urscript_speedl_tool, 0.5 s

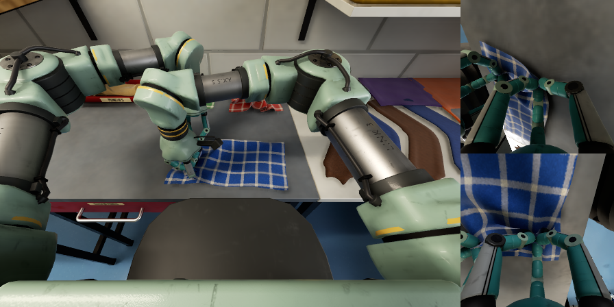R -119 413 269, 0 100 0, -56 0 -83, 2, tips 0 -12 140, 6 3 137, -7 4 138. L -116 401 366, -2 93 -37, -49 31 82, 1, tips 0 11 144, 7 -2 141, -8 -2 142. Base. Head 0 52. Camera 1206, 0 79 62, 100 0 0

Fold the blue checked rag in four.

speedl(in_tool([-0.007, 0.007, 0.005, 0.00, 0.00, 0.00]), a=5) # right
rq_move(255) # right
set_thumb([0.000, -0.008, 0.014]) # right
set_index([0.013, 0.008, 0.020]) # right
set_middle([-0.013, 0.008, 0.022]) # right
speedl(in_tool([-0.001, -0.001, 0.000, 0.01, 0.01, 0.00]), a=5) # left
rq_move(227) # left
set_thumb([0.000, 0.000, 0.000]) # left
set_index([0.000, 0.000, 0.000]) # left
set_middle([0.000, 0.000, 0.000]) # left
set_base([0.000, 0.000, 0.000])
set_head([0.00, 0.00])
